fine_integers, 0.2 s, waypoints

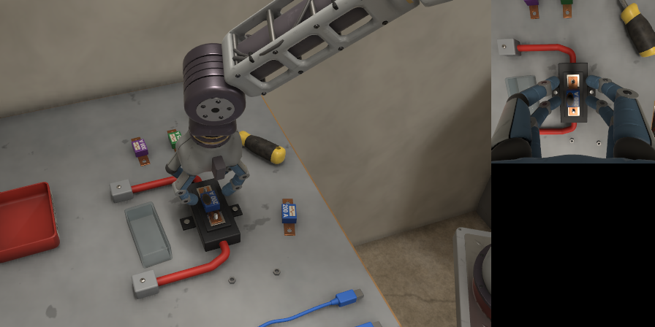R 840 -9 68, 14 -22 -97, -84 -54 0, 40, tips 18 -28 147, 18 28 147, -18 28 146, -18 -28 147. Base. Camera 643 572 715, 16 -69 -70, -97 -23 0
84042,-884,6772,26297,-14398,3529,3972,1822,-2804,14678,1842,2768,14656,-1842,2791,14642,-1842,-2796,14673,0,0,0

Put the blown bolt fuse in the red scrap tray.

84041,-885,5572,26232,-14510,3526,4015,1827,-2730,14705,1842,2804,14663,-1842,2811,14634,-1842,-2764,14664,1,17,-1
